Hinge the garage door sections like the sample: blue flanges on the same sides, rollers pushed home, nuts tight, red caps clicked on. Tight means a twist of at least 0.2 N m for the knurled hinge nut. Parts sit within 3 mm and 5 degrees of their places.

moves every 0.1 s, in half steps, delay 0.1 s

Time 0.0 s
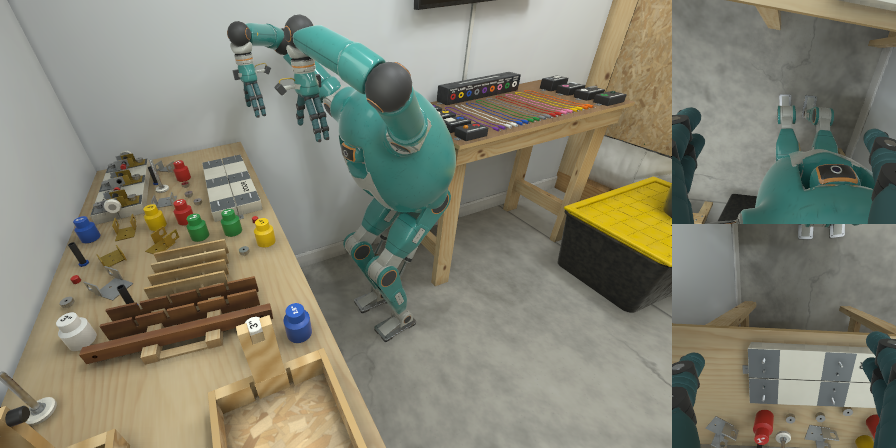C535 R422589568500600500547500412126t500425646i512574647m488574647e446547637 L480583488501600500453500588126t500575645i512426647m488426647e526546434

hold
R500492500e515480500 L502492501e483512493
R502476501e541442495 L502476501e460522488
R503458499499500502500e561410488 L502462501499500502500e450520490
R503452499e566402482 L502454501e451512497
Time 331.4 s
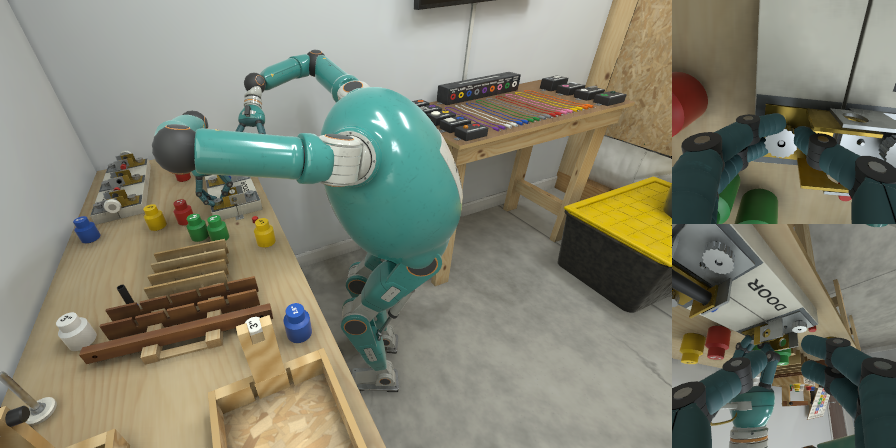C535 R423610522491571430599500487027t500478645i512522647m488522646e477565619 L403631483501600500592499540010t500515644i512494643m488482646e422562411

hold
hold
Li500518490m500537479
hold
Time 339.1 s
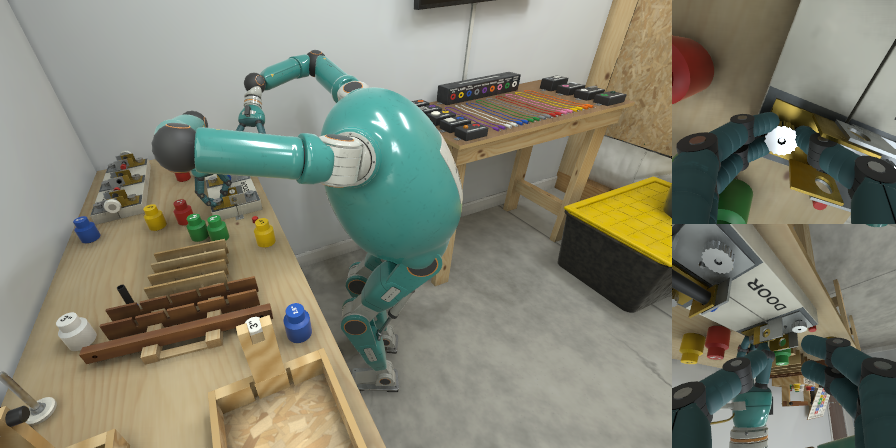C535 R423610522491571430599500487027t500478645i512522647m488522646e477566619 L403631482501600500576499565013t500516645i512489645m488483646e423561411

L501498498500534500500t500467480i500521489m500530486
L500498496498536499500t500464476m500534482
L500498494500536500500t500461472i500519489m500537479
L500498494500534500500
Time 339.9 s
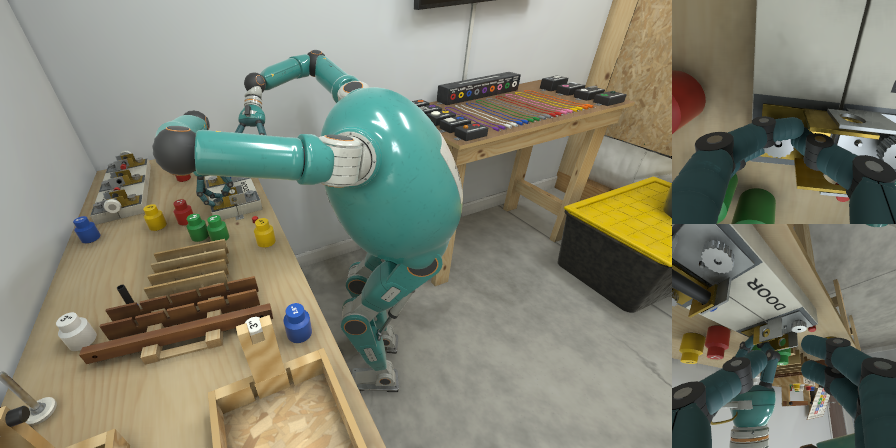C535 R423610522491571430599500487027t500478645i512522647m488522646e477566619 L403631483501600500590499543003t500513644i512506637m488480647e422562411

hold
L495498496t500469480i500506496m500535483
L495494496t500486494i500502499m500516495
L496492498t500501500i500499500m500500501
L496488498t500502500i500498500m500498500
L496484498t500502499i500497500m500497499
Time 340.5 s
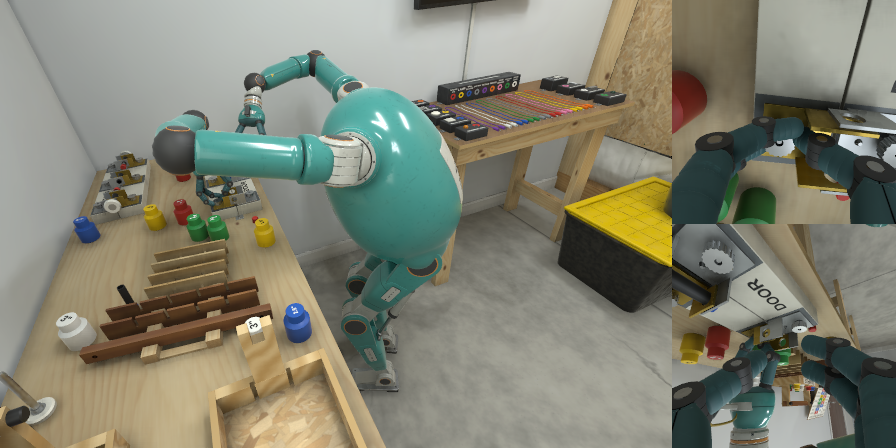C535 R423610522491571430599500487027t500478645i512522647m488522646e477566619 L403630483501600500590499543008t500517645i512505637m488478647e422562411

L499484497t500502499i500495501m500496499
Lm500497500
Lt500502501i500487505m500501500
Lt500503501i500483507m500503500
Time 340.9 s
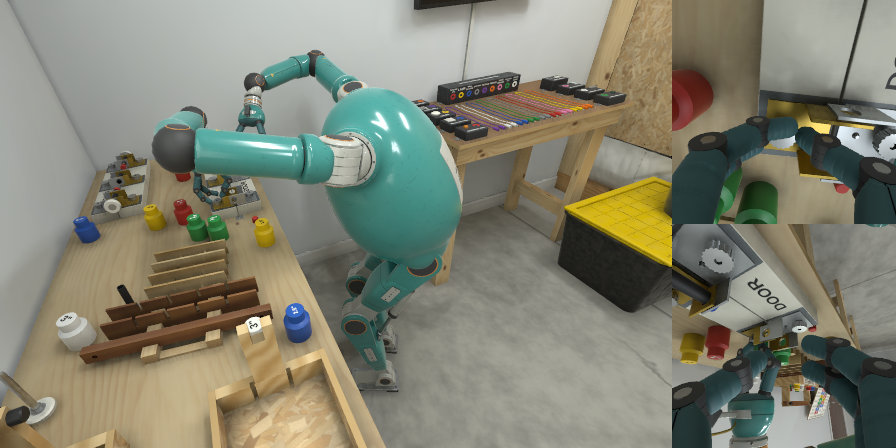C535 R423610522491571430599500487027t500478645i512522647m488522646e477566619 L403628482501600500590499543015t500518644i512497640m488476647e423561411

Lt500503501i500482507
L500498500t500503501i500487505
L501492498500508500500i500492503
L502486494500514500500i500495502
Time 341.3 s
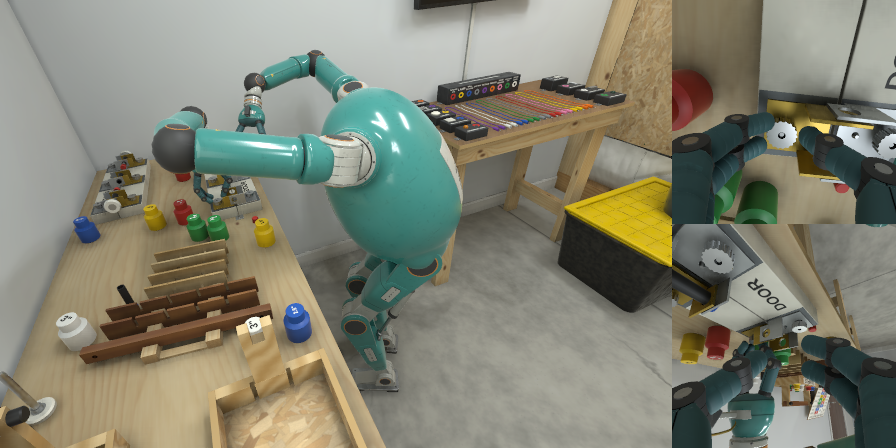C535 R423610522491571430599500487027t500478645i512522647m488522646e477566619 L403628482501600500591499541024t500521645i512482646m488479647e423561411

L502490494500510500500i500497501
L501496498
hold
hold
hold
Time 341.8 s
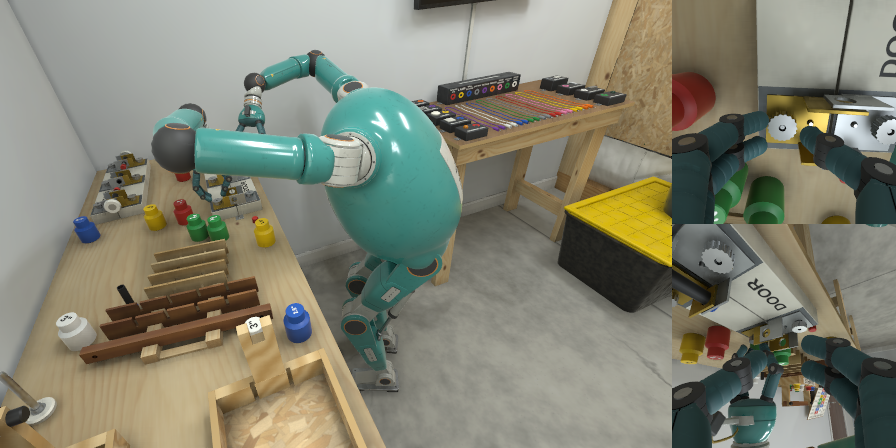C535 R423610522491571430599500487027t500478645i512522647m488522646e477566619 L403626482501600500593499537025t500522645i512480647m488479647e423561410

L500508500
L500516500
L500520500501490498500
L499520502501474498500
L499514502500456500500e499494502
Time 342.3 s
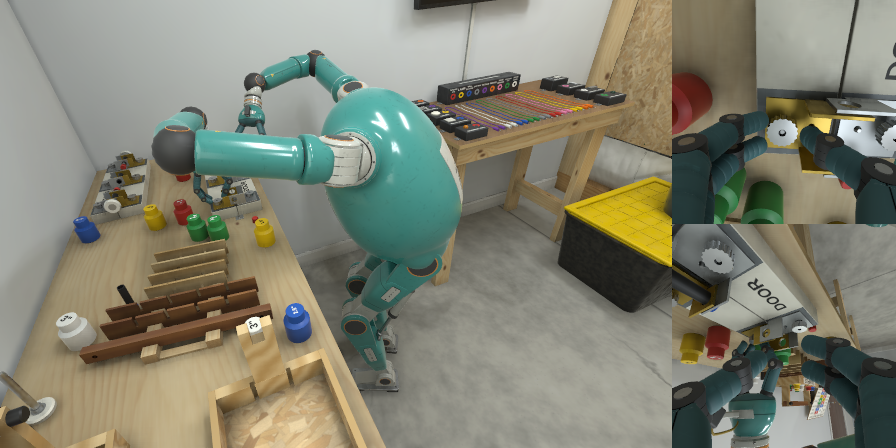C535 R423610522491571430599500487027t500478645i512522647m488522646e477566619 L403630482502600500589498545025t500522645i512480647m488479647e423562410

L500508500499448502500
L500502500500464500500
L500500500500486500500
hold
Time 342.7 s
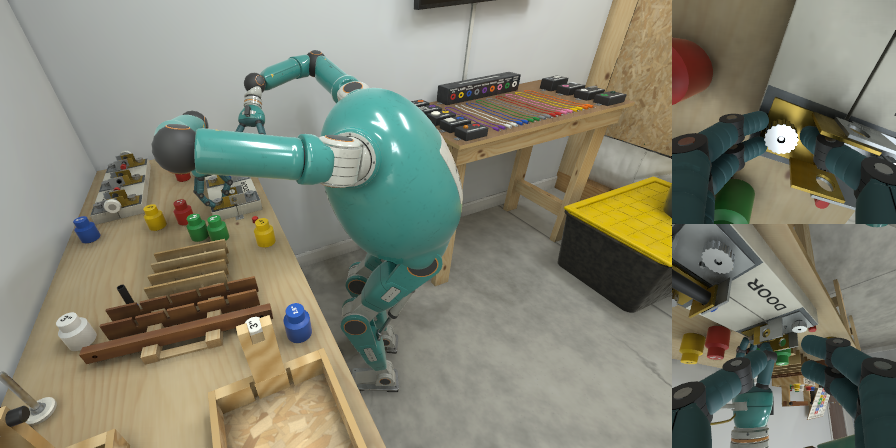C535 R423610522491571430599500487027t500478645i512522647m488522646e477566619 L403631482501600500575499566025t500522645i512480647m488479647e423561411

hold
Lt500501500
hold
Lt500496500i500505500m500505500
L497500501
Lt500496500i500505500m500505500
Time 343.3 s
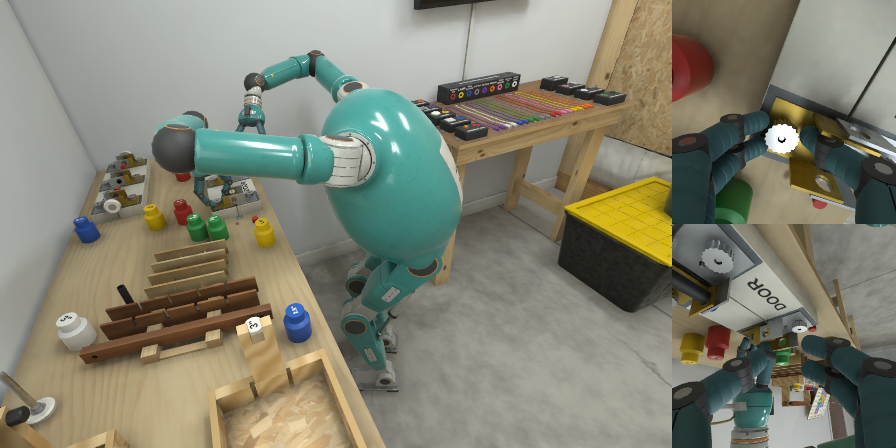C535 R423610522491571430599500487027t500478645i512522647m488522646e477566619 L403631482501600500575499566021t500519645i512482647m488481647e423561411

Lt500501500i500505500m500500499
Lt500492497i500506498m500507497
Lt500475488i500518492m500520492
Lt500463477i500527485m500530485
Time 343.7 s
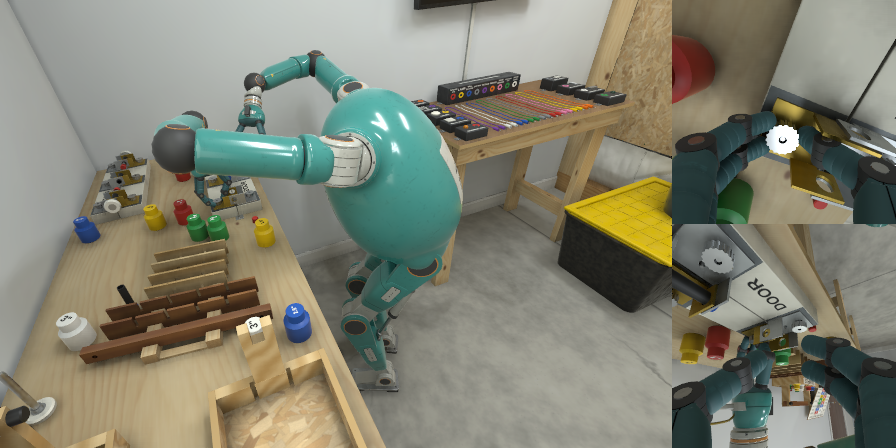C535 R423610522491571430599500487027t500478645i512522647m488522646e477566619 L403631482501600500575499566015t500517645i512488646m488483646e423561411

Lt500470483i500521489m500526488
Lt500469483i500521490m500527488
Lt500467480i500524488m500530486
Lt500463476i500527486m500533483
Lt500462474i500528485m500534482
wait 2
L500498500500508500500
L500498500500522500500
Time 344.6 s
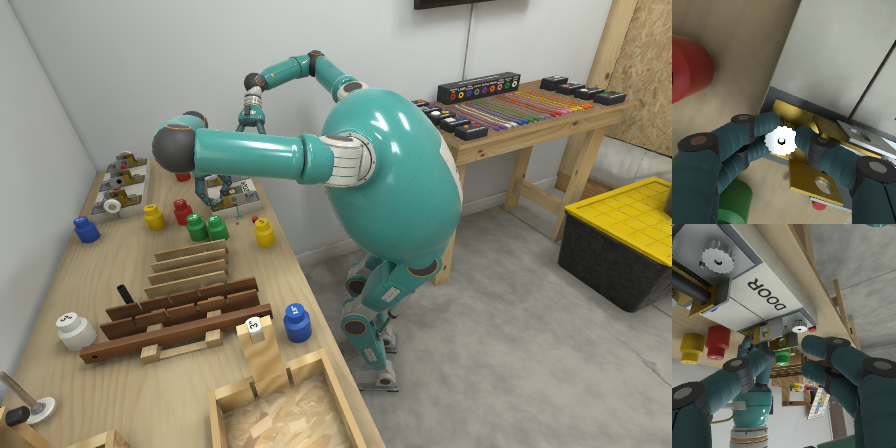C535 R423610522491571430599500487027t500478645i512522647m488522646e477566619 L403631482501600500578500563013t500516644i512489645m488483646e423561411

L501498498500532500500
L501498498500536500500
L502498496500530500500i500520489m500536480
L500498494501522498500i500517490m500537480
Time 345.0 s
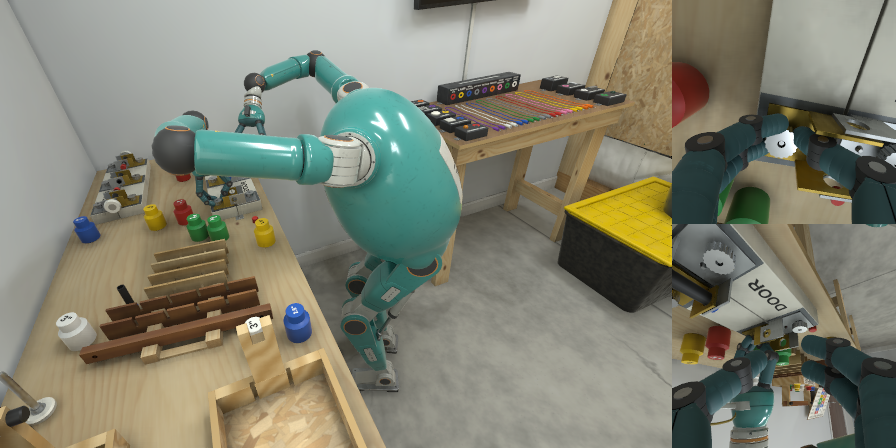C535 R423610522491571430599500487027t500478645i512522647m488522646e477566619 L403631483501600500589499546006t500514643i512501640m488482646e422562411

L500498494500514500500i500507496m500539478
L496498494500512500500t500465476i500507495m500538480
L498500499501498498500
hold
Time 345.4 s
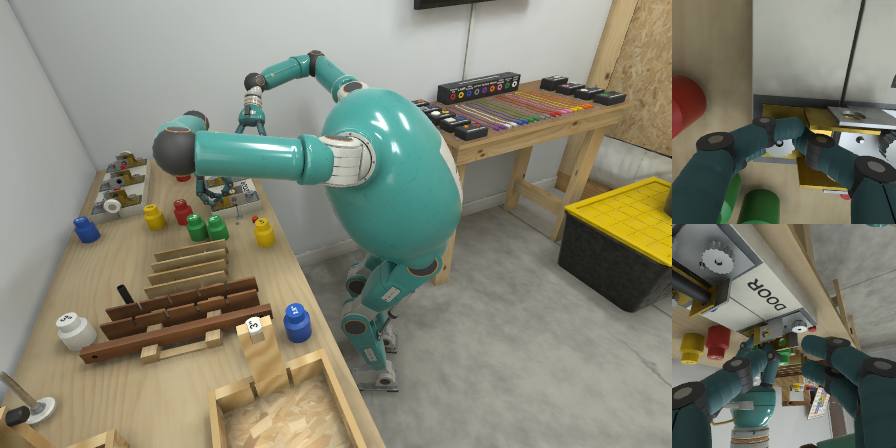C535 R423610522491571430599500487027t500478645i512522647m488522646e477566619 L403631483501600500591499542003t500514643i512507637m488481647e422563411

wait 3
L499498497t500477488i500504497m500525490
L499496497t500496499i500501500m500505499
L499492497t500501500i500499500m500499500
L498490499t500502500i500497500m500498500
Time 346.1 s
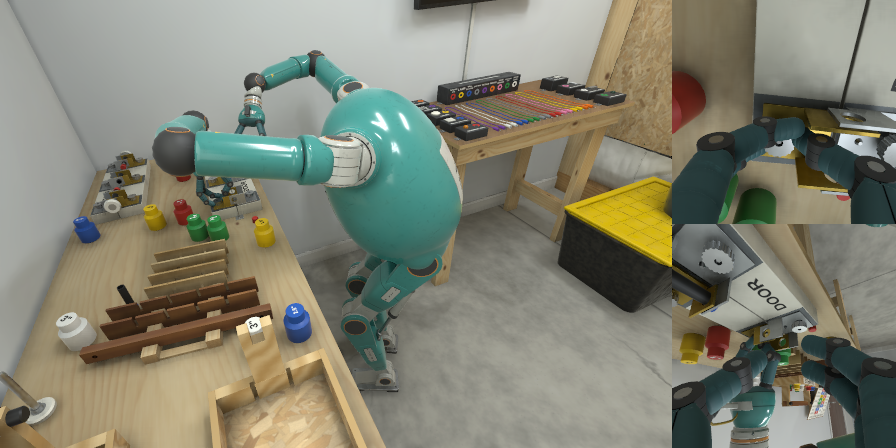C535 R423610522491571430599500487027t500478645i512522647m488522646e477566619 L403631483501600500591499542005t500515644i512507637m488480647e422563411

L498486499500500500500t500503499i500496500m500497499
L500486500
Li500495502m500498500
Lt500502501i500484506m500501500
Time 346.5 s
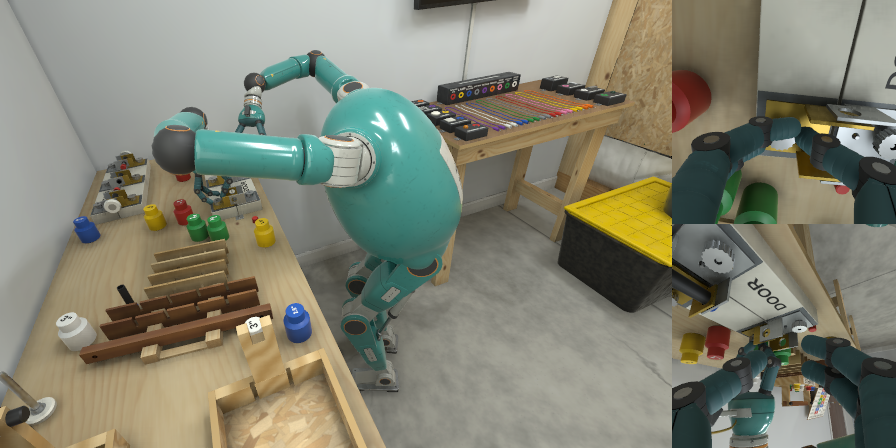C535 R423610522491571430599500487027t500478645i512522647m488522646e477566619 L403628483501600500591499542011t500518643i512503637m488477646e423562411

Lt500502501i500481507m500502500
Lt500503502i500482507
L501498498500502500500i500488504
L500492496500508500500t500502501i500493502
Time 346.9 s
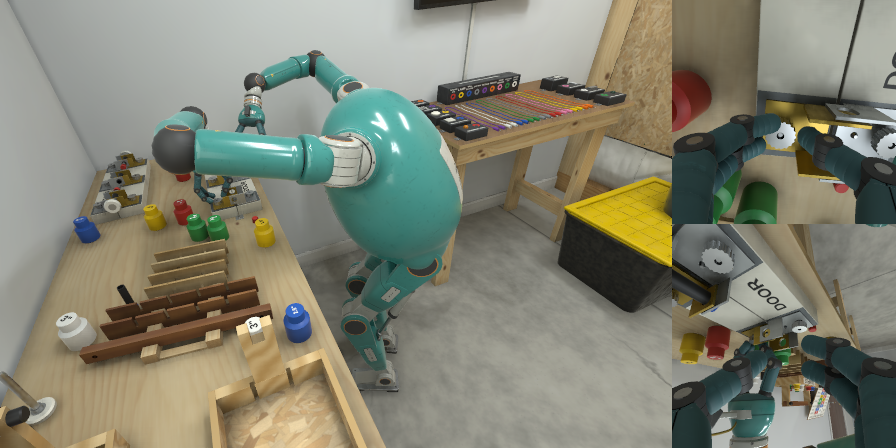C535 R423610522491571430599500487027t500478645i512522647m488522646e477566619 L403628482501600500591499542023t500521645i512483645m488478647e423562411

L500488494502512501500i500496501
L500492496
L501496498500504500500
hold
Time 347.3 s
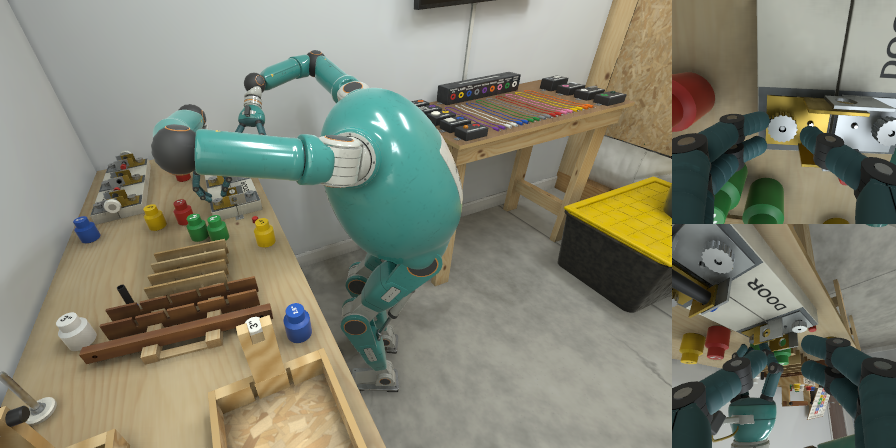C535 R423610522491571430599500487027t500478645i512522647m488522646e477566619 L403627482501600501593499537026t500522645i512480646m488478647e423561409

L500500500
hold
hold
L499508502500498500500
L499516502498496499500
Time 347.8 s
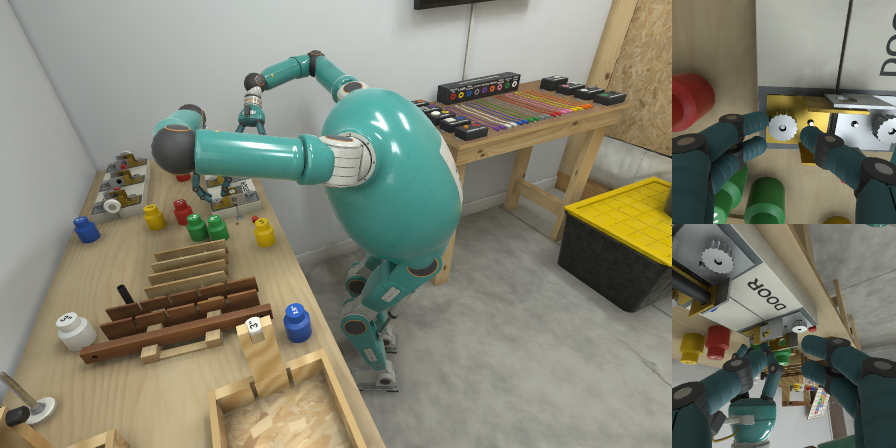C535 R423610522491571430599500487027t500478645i512522647m488522646e477566619 L403627482501600501593499536026t500522645i512480646m488478647e423561410

L499520502498488499500
L500518500500476500500
L500512500500458500500
L500508500499446502500e501492503
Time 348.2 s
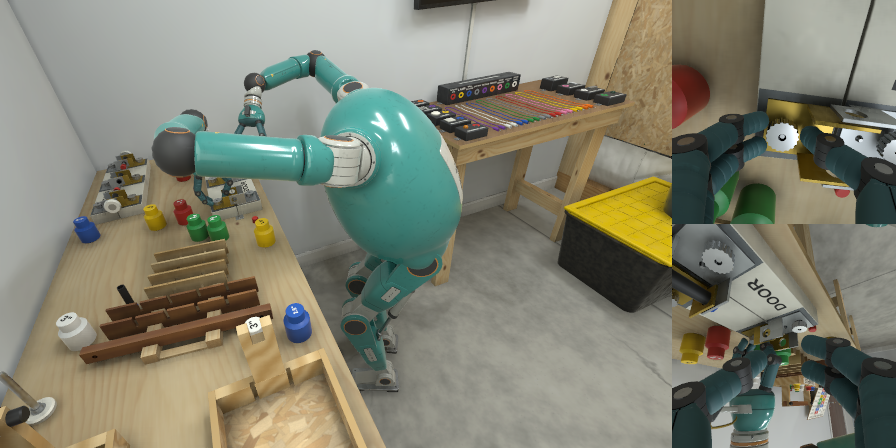C535 R423610522491571430599500487027t500478645i512522647m488522646e477566619 L403631482501600500582499558026t500522645i512480646m488478647e422563410

L499504502499462502500e500490504
hold
hold
hold
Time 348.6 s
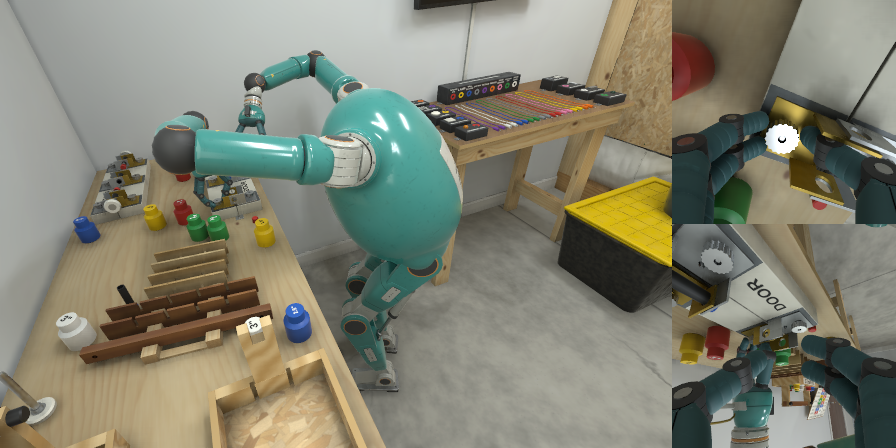C535 R423610522491571430599500487027t500478645i512522647m488522646e477566619 L403631482501600500575500566025t500522645i512480646m488479647e423562411

L499498502t500496500i500503500m500504500
L498496504t500495500i500504500m500505500
Li500504500m500505500
L499500502t500501500i500504500m500501500
Lt500501500i500504500m500500499
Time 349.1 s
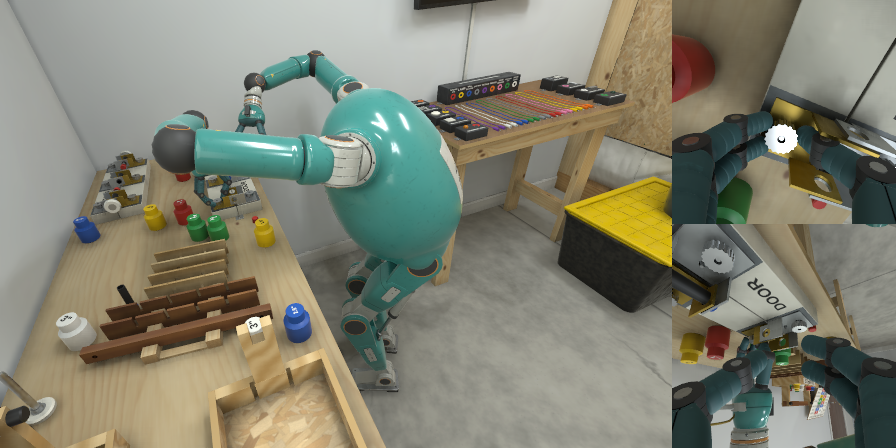C535 R423610522491571430599500487027t500478645i512522647m488522646e477566619 L403631482500600500575500566019t500519646i512485646m488481647e423561411

Li500504500
Lt500483493i500510496m500514495
L499500502501502498500t500468483i500522489m500526489
L500500500500514500500t500459472i500530482m500535482
L500500500500526500500t500465477i500525486m500531485
L500498500500534500500t500468481i500521490m500529487
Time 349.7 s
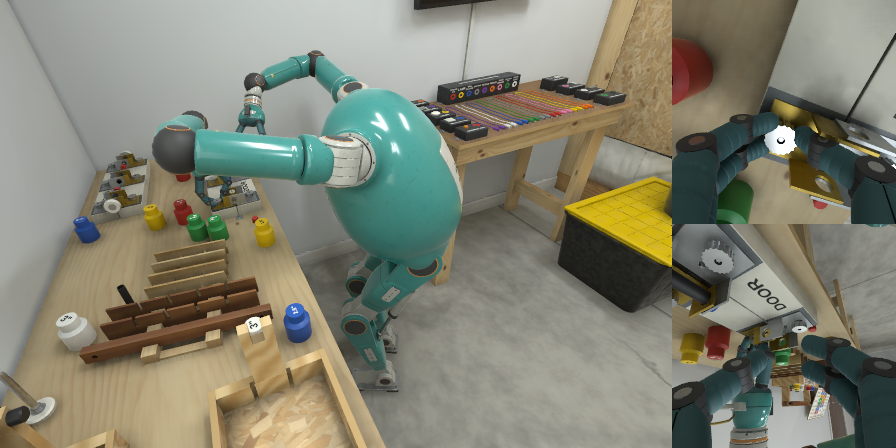C535 R423610522491571430599500487027t500478645i512522647m488522646e477566619 L403631482501600500581499559012t500515644i512490644m488482646e422562411

L501498498498534499500t500465477i500522488m500533484
L502498496500526500500t500463474i500519490m500537480
L500498494500516500500
L500498494500514500500i500515492
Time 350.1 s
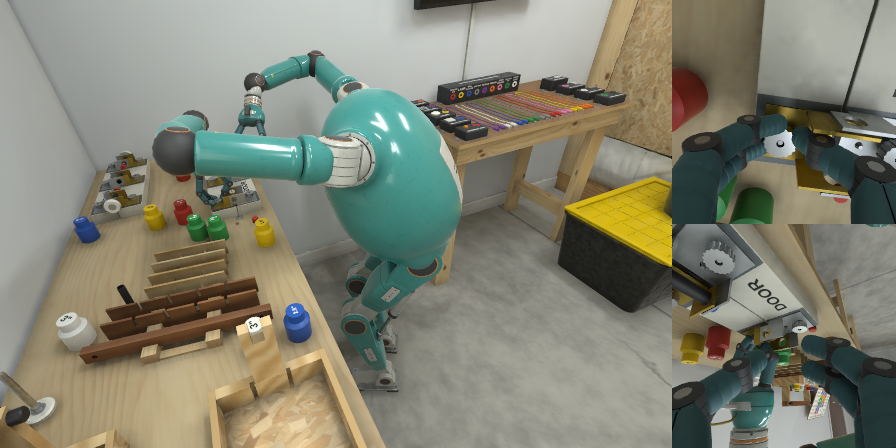C535 R423610522491571430599500487027t500478645i512522647m488522646e477566619 L403631483501600500590499543005t500513643i512502639m488480647e422563411

L496498494500512500500t500465476i500508495
L498500499500498500500
hold
hold
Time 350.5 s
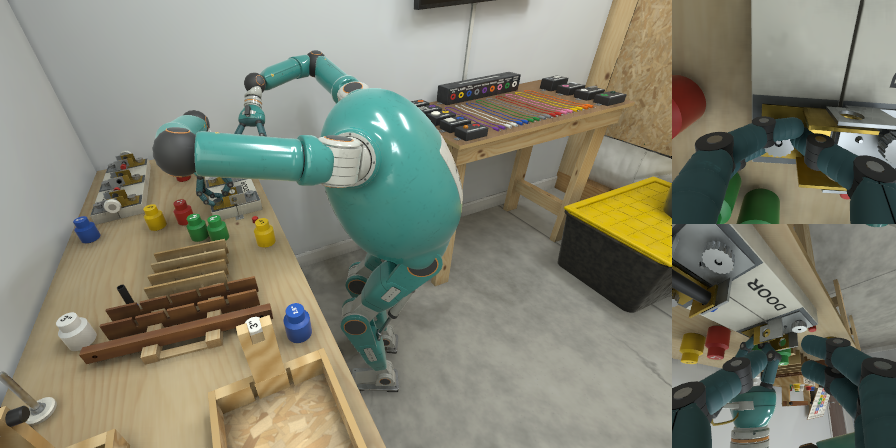C535 R423610522491571430599500487027t500478645i512522647m488522646e477566619 L403631483500600499591500542003t500513643i512506637m488480647e422563411

L499500497
hold
Lt500473484i500505497m500531486
L499498497t500490496i500502499m500511497
L499496497t500501500i500499500m500499500
L499492497t500502500i500498500m500498500
L499490497t500503500i500497500m500497500
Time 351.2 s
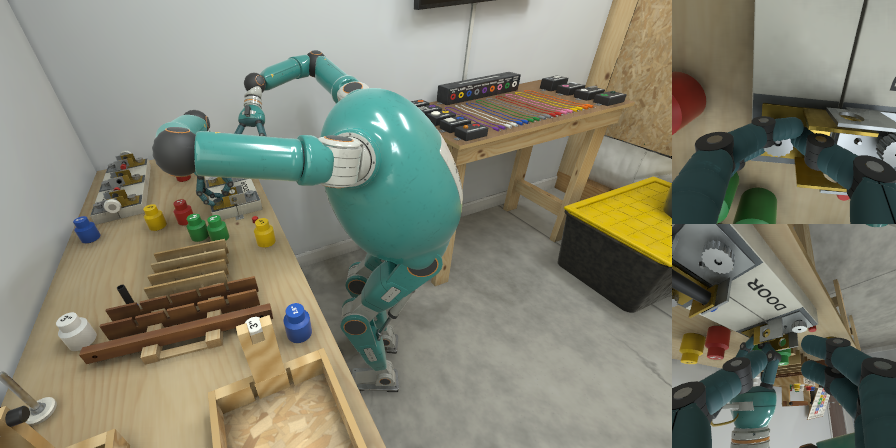C535 R423610522491571430599500487027t500478645i512522647m488522646e477566619 L403631483501600500591500541007t500515644i512505637m488478647e422563411

L498488499t500502500i500496501m500497500
L500488500m500498500
L500492500t500502500i500491503m500501500
Lt500503501i500484506m500503500
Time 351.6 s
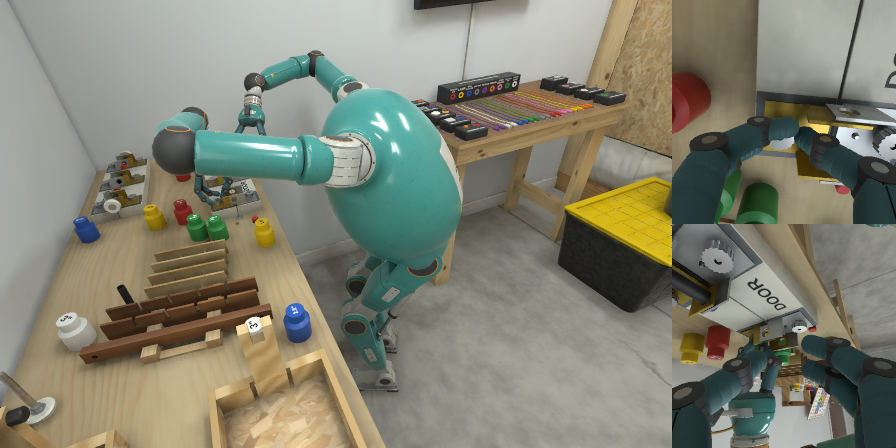C535 R423610522491571430599500487027t500478645i512522647m488522646e477566619 L403628483501600500591500541012t500517644i512501638m488475647e422562411

Lt500503501i500482507
Lt500503501i500485506
Li500490504
L500494496501506498500t500502501i500494502
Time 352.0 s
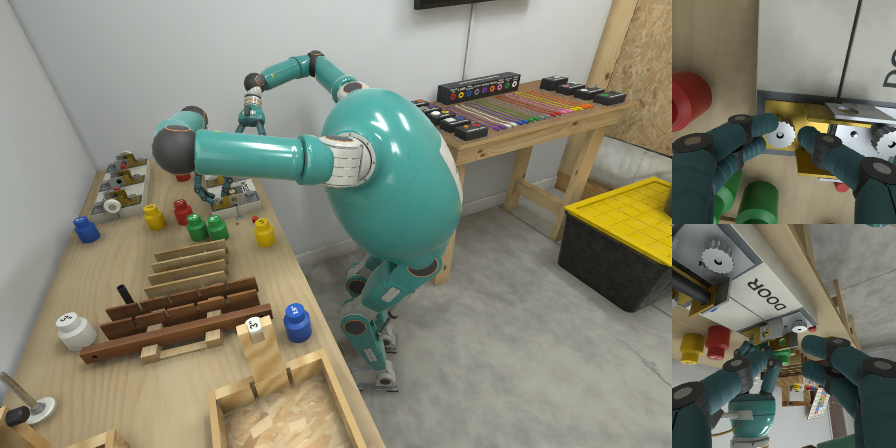C535 R423610522491571430599500487027t500478645i512522647m488522646e477566619 L403628483501600500591500541023t500521645i512483646m488478647e422562411

L499488493503510499500
L500490496
L501496498
Li500499500
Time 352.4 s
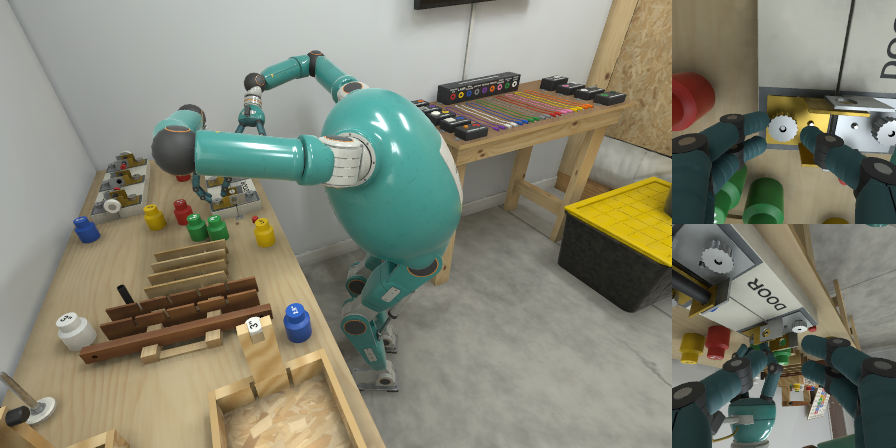C535 R423610522491571430599500487027t500478645i512522647m488522646e477566619 L403627482501600501593499537026t500522646i512480646m488478647e423562409

hold
hold
L500508500498502499500
L501516498
L501518498497490501500
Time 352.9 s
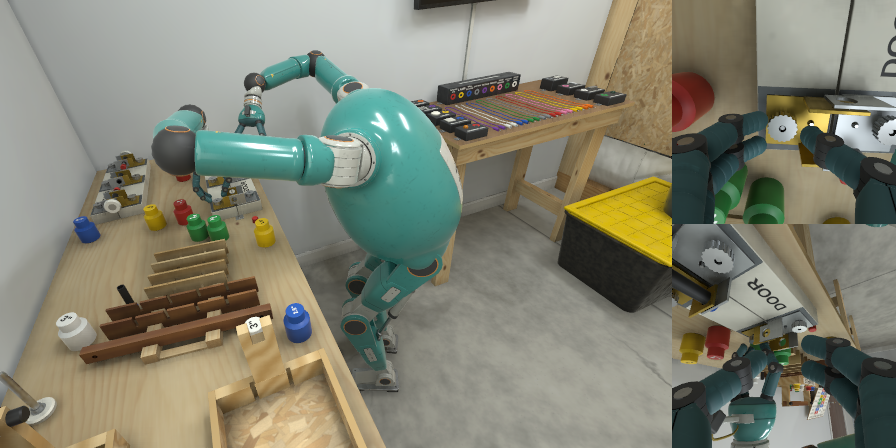C535 R423610522491571430599500487027t500478645i512522647m488522646e477566619 L403628481501600500593499536026t500522646i512479647m488478647e423562410

L500516500499478502500
L501512503500472500500
L502508501500468500500
L500506500500466500500
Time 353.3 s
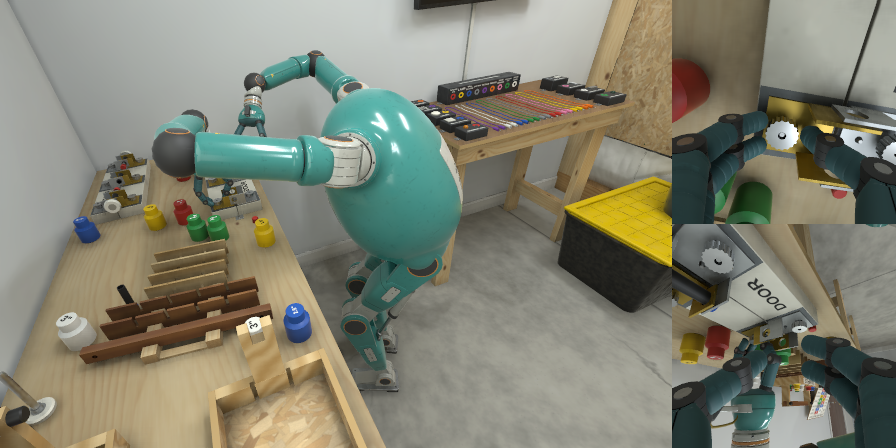C535 R423610522491571430599500487027t500478645i512522647m488522646e477566619 L403630481501600500583499556026t500521646i512479647m488478647e422563410

L500506500500470500500e500492504
L499506502500482500500t500501500
L500500500500494500500
L500500500m500501500
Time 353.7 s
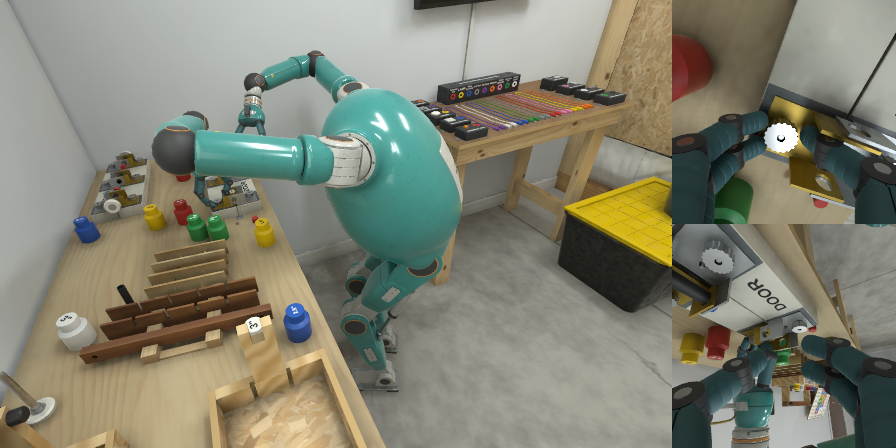C535 R423610522491571430599500487027t500478645i512522647m488522646e477566619 L403631482501600500576499565026t500522646i512479647m488478647e423562410

L500500500
Lt500496500i500504500m500505499
Lt500495500i500505500m500506500
L498498499t500495500m500506500
Lt500495500i500505500m500501500
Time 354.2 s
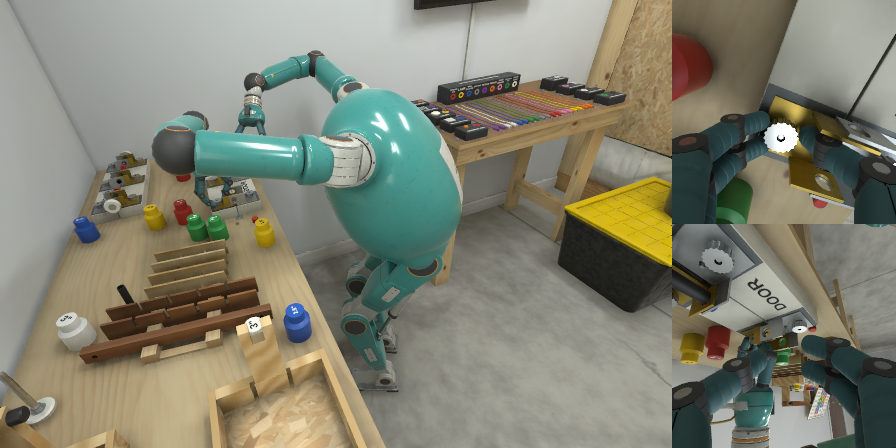C535 R423610522491571430599500487027t500478645i512522647m488522646e477566619 L403631482501600500576499565020t500519646i512482647m488482647e423562410

Lt500492497i500506498m500507497
Lt500475487i500518492m500519491
Lt500462475i500529484m500531484
Lt500460472i500531483m500533482
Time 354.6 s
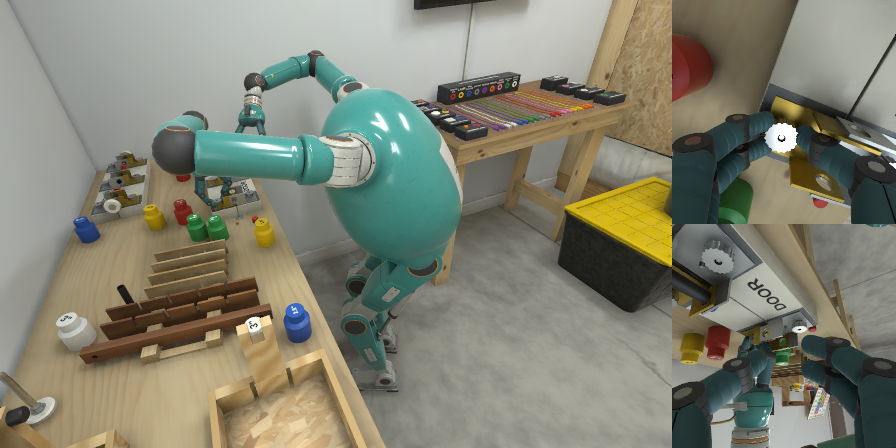C535 R423610522491571430599500487027t500478645i512522647m488522646e477566619 L403631482501600500576499565014t500515644i512486645m488484646e423562410

L501498498i500531484m500534482
Li500530484
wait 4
L499498497500502500500
L499498497500514500500
L499498497500528500500
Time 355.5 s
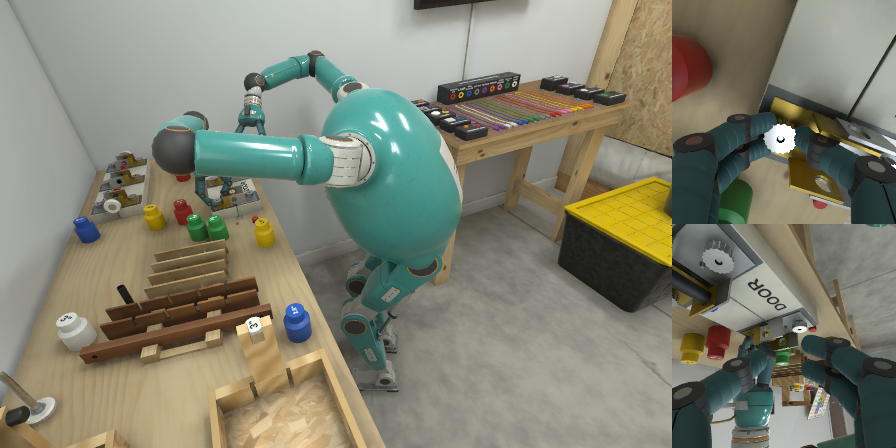C535 R423610522491571430599500487027t500478645i512522647m488522646e477566619 L403631482501600500577500564013t500515644i512486645m488484646e423562411

L500498496500534500500
L500498496500534500500
L500500500500496500500
hold
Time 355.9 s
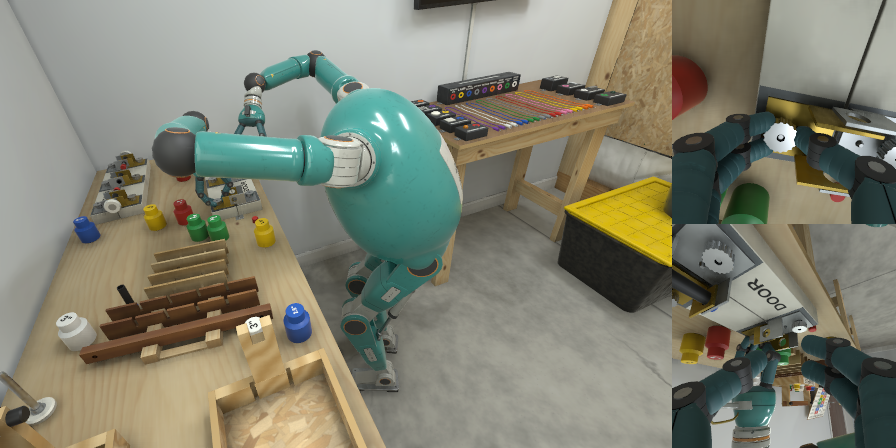C535 R423610522491571430599500487027t500478645i512522647m488522646e477566619 L403631481501600499586500551013t500515644i512485646m488485646e422563410

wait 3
Lt500468480i500526487m500527486
Lt500486494i500511496m500511496
Lt500501500i500499500m500499500
Lt500502500i500498500m500498500
Lt500503500i500497500m500498500
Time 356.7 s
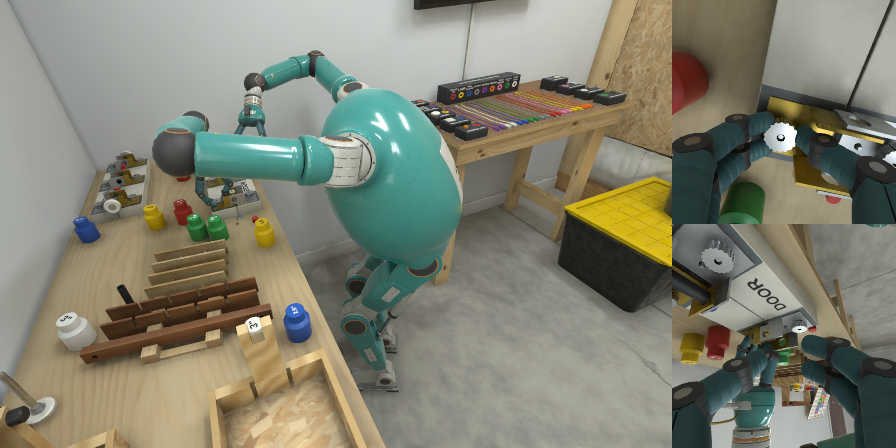C535 R423610522491571430599500487027t500478645i512522647m488522646e477566619 L403631482501600499584500554018t500518645i512483646m488483646e422563410

Lt500503500i500497500m500497500
hold
Lt500502500
hold
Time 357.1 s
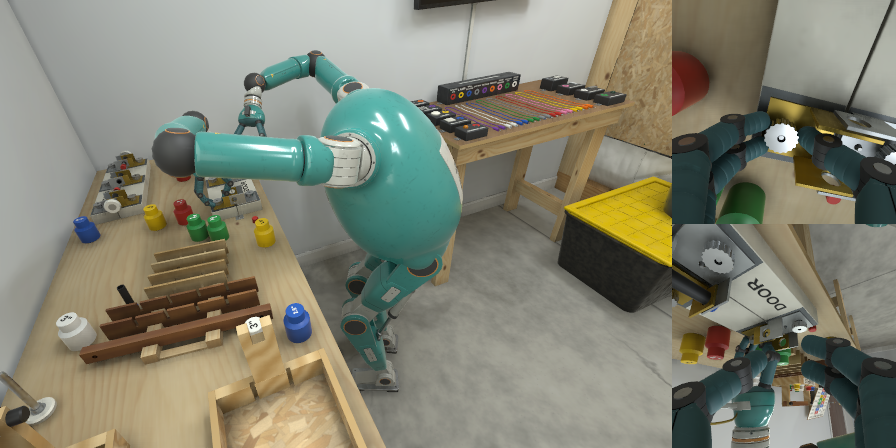C535 R423610522491571430599500487027t500478645i512522647m488522646e477566619 L403631482501600499584499554023t500520644i512480646m488480647e422563410

Lt500502500
L500496500
L501464498500498500500
L499428491500494500500
L490420457500484500500i500499500m500499500
L477434419500474500500t500501501i500498500e534470438
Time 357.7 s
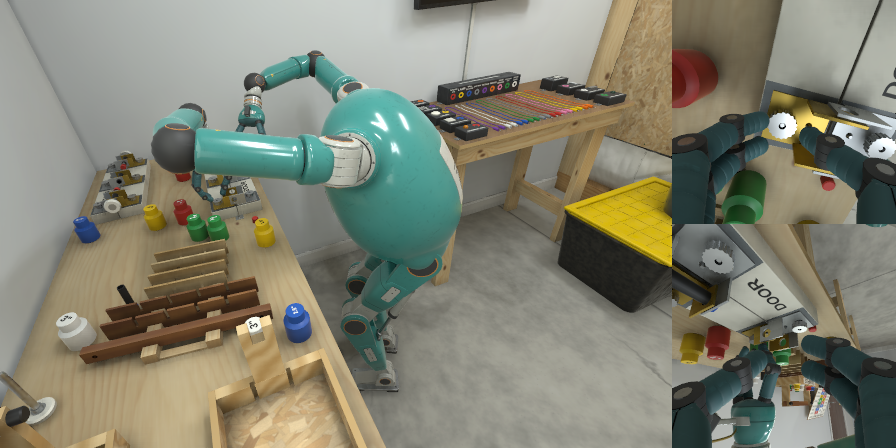C535 R423610522491571430599500487027t500478645i512522647m488522646e477566619 L402620478501600500581500559024t500521644i512480646m488480647e425558407

L468458389500468500500m500498500e541482422
L466480378500466500500t500501501e545494417
L467492376500466500500m500499500e545504423
L467494376500466500500t500501500e546506430
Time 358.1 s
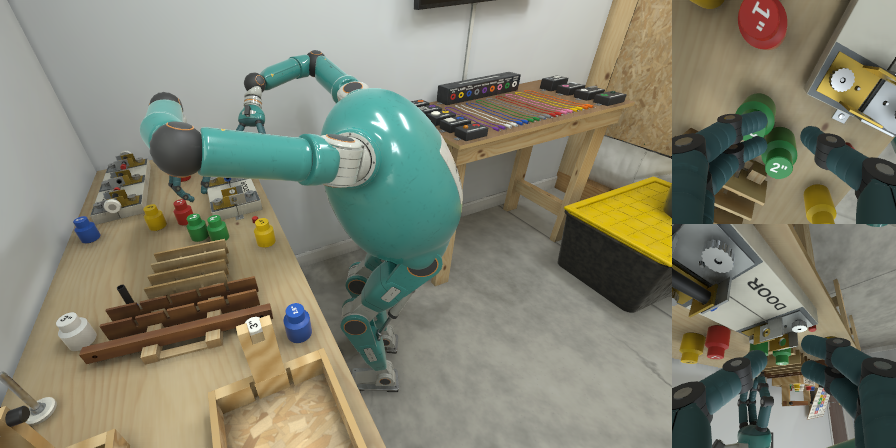C535 R423610522491571430599500487027t500478645i512522647m488522646e477566619 L395613453501600500564499577027t500523645i512478646m488478647e434556390

L465494375498466499500e545508438
L465492375497466501500e544506447
L467494376499466502500e541506454
L466494378499468502500e535506462
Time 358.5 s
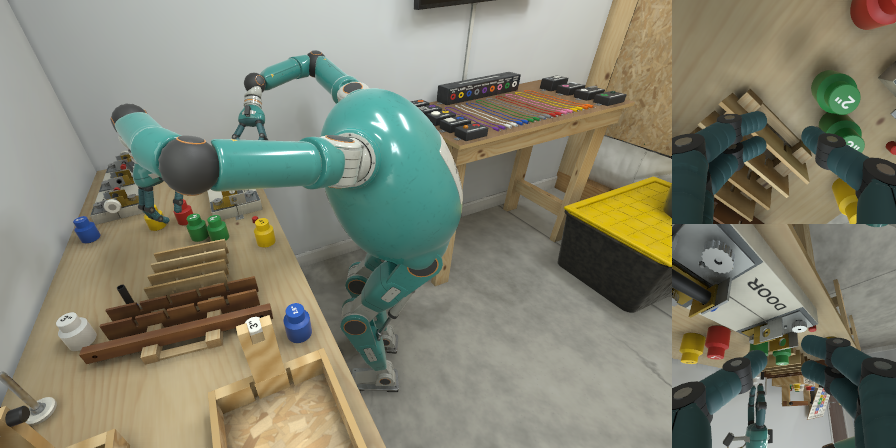C535 R423610522491571430599500487027t500478645i512522647m488522646e477566619 L388612430500600500545500589028t500523645i512478646m488478647e444558377

L467494376500468500500e527506472
L466494378498466499500
L467500380497466501500
L470510388499470502500
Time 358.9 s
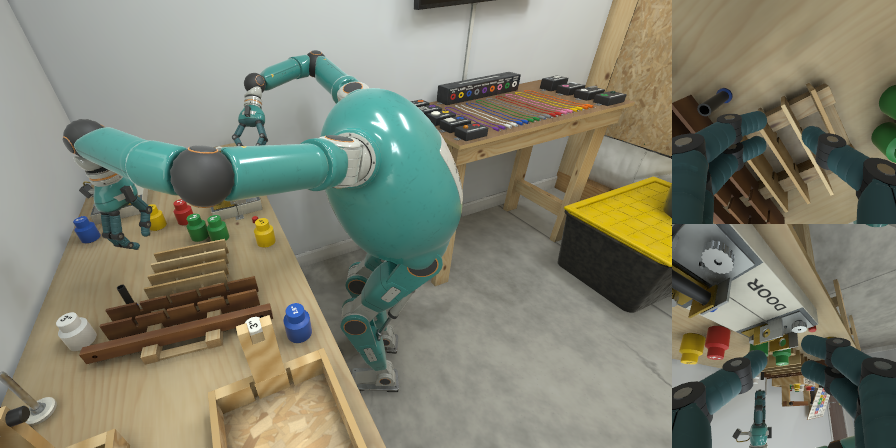C535 R423610522491571430599500487027t500478645i512522647m488522646e477566619 L380611400500600500518500598028t500523645i512478646m488478647e449559372

L479530420500476500500
L487548453500482500500
L494538482497490501500
hold
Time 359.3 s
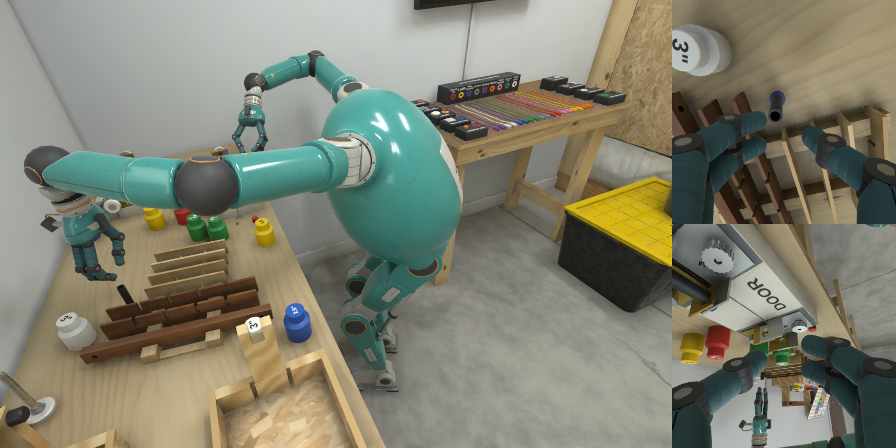C535 R423610522491571430599500487027t500478645i512522647m488522646e477566619 L377618388501600501505499600028t500523645i512478646m488478647e449562371

L499500502
L500500500500500500500
hold
Lt500498500i500502500m500502500
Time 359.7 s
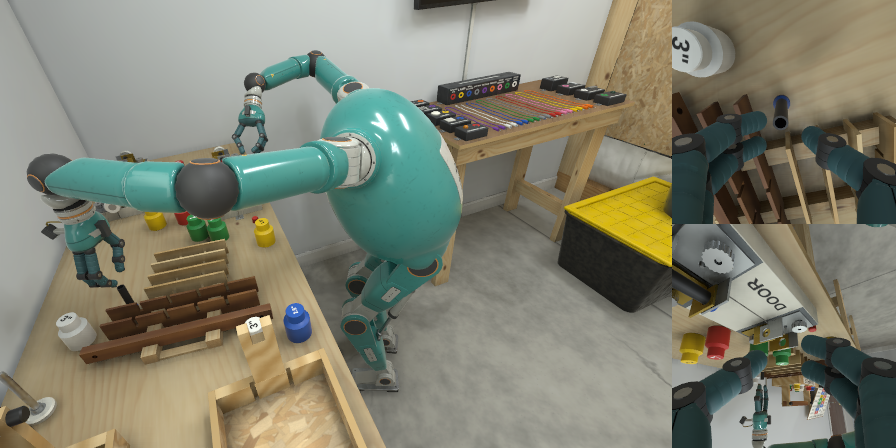C535 R423610522491571430599500487027t500478645i512522647m488522646e477566619 L377619388500600500504500600028t500523645i512478646m488478647e449562371

L502500501i500501500
L504500502
L502514501t500497499i500502500m500502499
L500528500t500499500i500501500m500501500
L500534500t500497499i500502499m500503499
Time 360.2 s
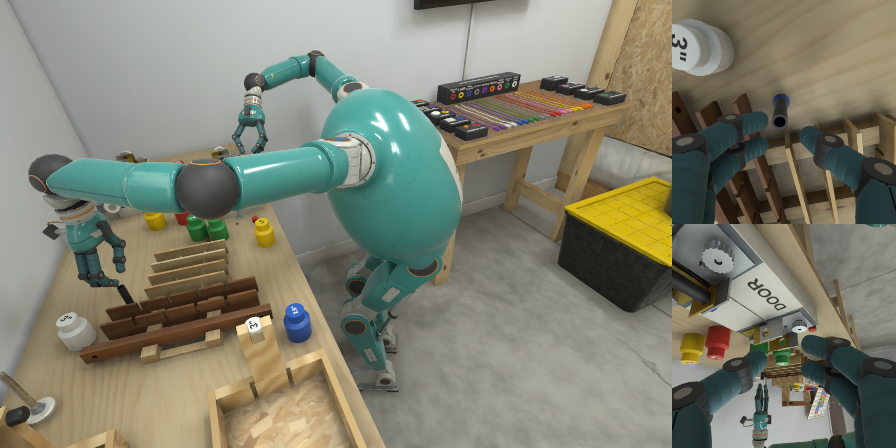C535 R423610522491571430599500487027t500478645i512522647m488522646e477566619 L377622388500600500504500600023t500520645i512480646m488480646e450563370

L500532500t500501501i500500501m500500501
L500530500
L500526500i500499501
L500516500m500499500
